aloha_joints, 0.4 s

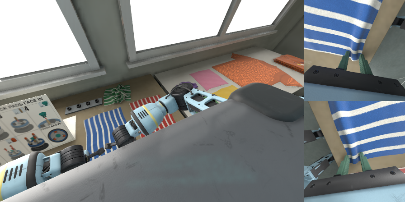R joints 73 11 -106 104 59 -78 10, 280 7 814, 1 -1 -100, 100 0 1, 31. L joints 70 47 -105 122 52 -83 -7, 276 231 815, 0 17 -98, -100 1 0, 30. Torso joints 513. Base. Head -25 50. Camera 88 -33 1433, 58 -27 -77, -42 -91 0
[1.220, 0.829, -1.824, 2.138, 0.901, -1.440, -0.117, 0.27, 1.269, 0.195, -1.846, 1.815, 1.033, -1.363, 0.175, 0.28, 0.513, 0.000, 0.000, 0.000, -0.435, 0.874]

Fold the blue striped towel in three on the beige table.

[1.223, 0.826, -1.818, 2.115, 0.907, -1.426, -0.135, 0.15, 1.272, 0.198, -1.839, 1.788, 1.045, -1.351, 0.144, 0.15, 0.512, 0.000, 0.000, 0.000, -0.433, 0.875]
